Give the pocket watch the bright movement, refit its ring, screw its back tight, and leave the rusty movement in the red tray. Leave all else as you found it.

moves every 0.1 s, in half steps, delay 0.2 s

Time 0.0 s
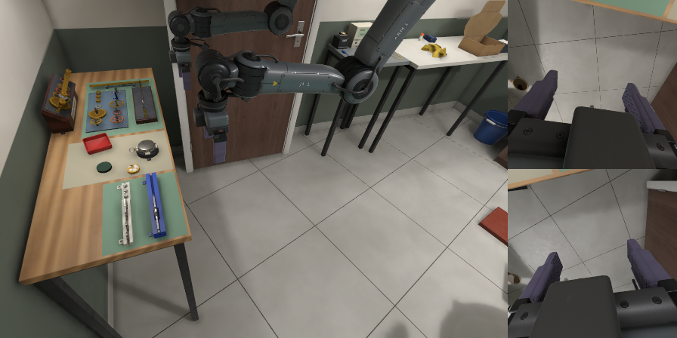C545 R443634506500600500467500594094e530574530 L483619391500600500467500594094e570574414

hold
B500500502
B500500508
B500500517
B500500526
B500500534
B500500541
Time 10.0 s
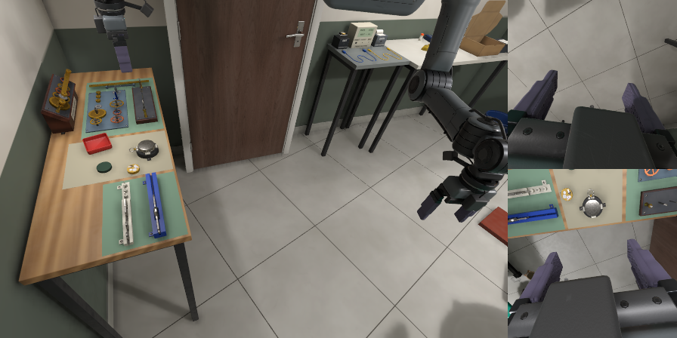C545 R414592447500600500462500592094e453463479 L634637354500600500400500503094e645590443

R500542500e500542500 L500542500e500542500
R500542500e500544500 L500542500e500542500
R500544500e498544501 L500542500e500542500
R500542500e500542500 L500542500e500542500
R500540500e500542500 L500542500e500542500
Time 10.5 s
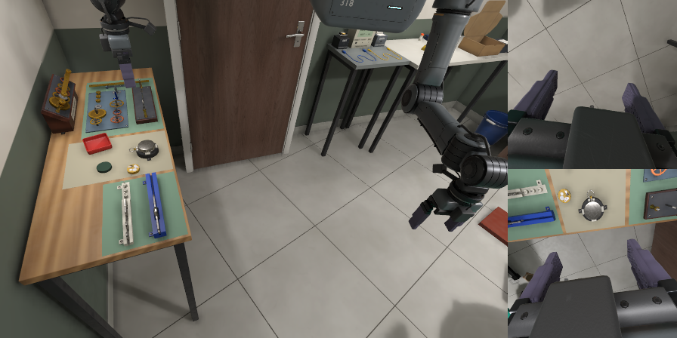C545 R414603447500600500462500592094e453475479 L634648354500600500400500503094e645601443

R500540500e500540500 L500540500e500542500
R500540500e500540500 L500538500e500542500
R500540500e500542500 L500542500e500542500
R500540500e500542500 L500542500e500542500
R500542500e499542498 L500542500e500542500
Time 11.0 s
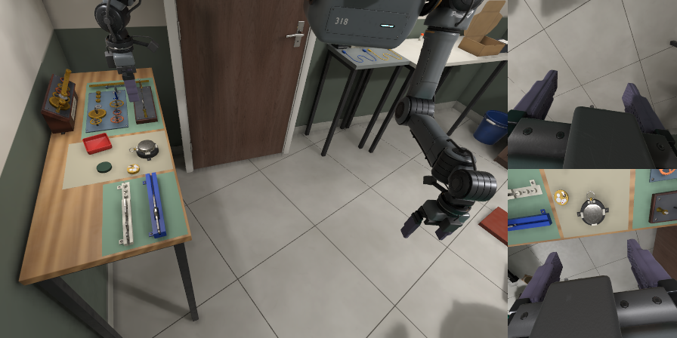C545 R414615447500600500462500592094e453486479 L634659354500600500400500503094e645613443

R500544500e499544498 L500544500e500542500
R500542500e500542500 L500540500e500542500
R500540500e500542500 L500540500e500542500
R500542500e500542500 L500542500e500542500
R502542499e500542500 L500542500e500542500
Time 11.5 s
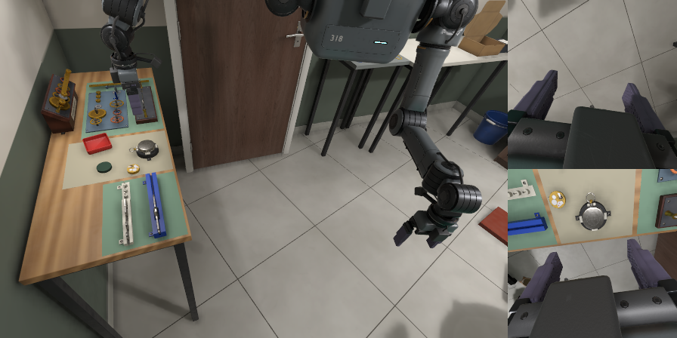C545 R414626447500600500462500592094e453498479 L634671354500600500400500503094e645624443

R500540500e500542500 L500540500e500542500
R500542500e500542500 L500542500e500542500
R500542500e499544498 L500542500e500542500
R500542500e500542500 L500542500e500542500
R500540500e500542500 L500542500e500542500
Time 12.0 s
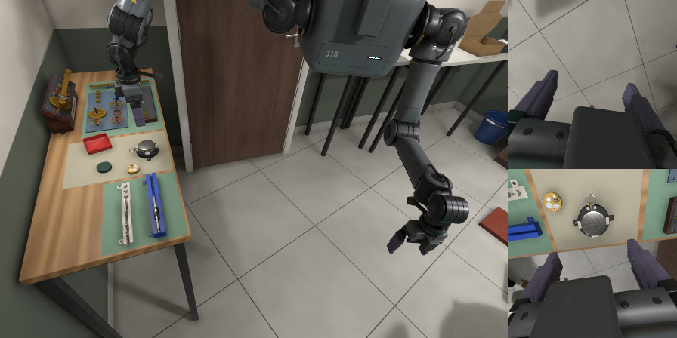C545 R414638447500600500462500592094e453509479 L634683354500600500400500503094e645636443

R500542500e500542500 L500542500e500542500
R500542500e500542500 L500542500e500542500
R500538500e500540500 L500538500e500542500
R500530500e504536500 L500530500e500540500
R500524500e504528500 L500522500e500534500
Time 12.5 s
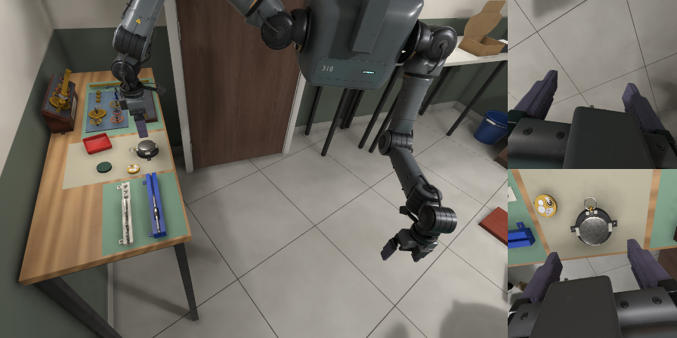C545 R414649447500600500462500592094e453521479 L634694354500600500400500503094e645648443

R500516500e502518499 L500516500e500522500
R500508500
L500504500
hold
hold
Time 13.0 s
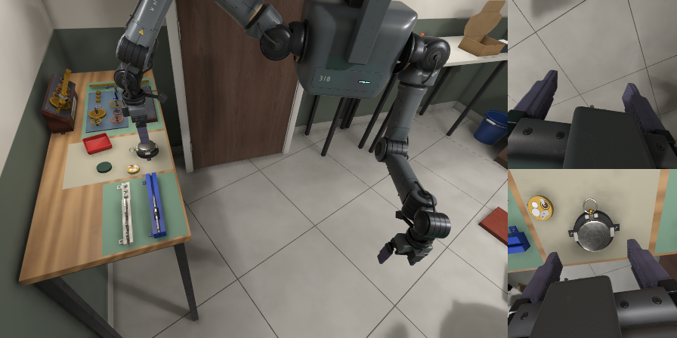C545 R414655447500600500462500592094e454527479 L634700354500600500400500503094e645655443

hold
R498522501500516500478
R497546503500530500500
R500558504500530500500
R500558504500522500500
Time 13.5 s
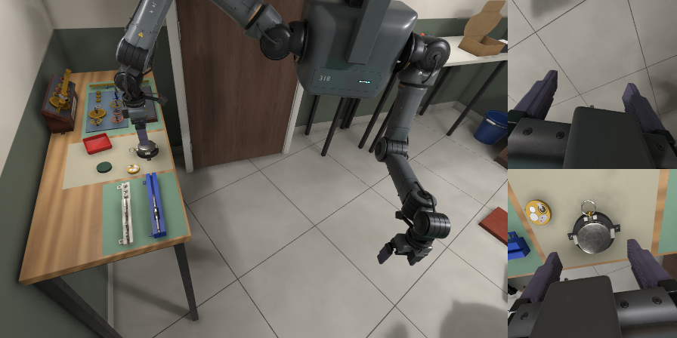C545 R414658447500600500469500595094e453528479 L634700354500600500400500503094e645655443

R499546503
R498530501500502500500
R500514500
hold
hold
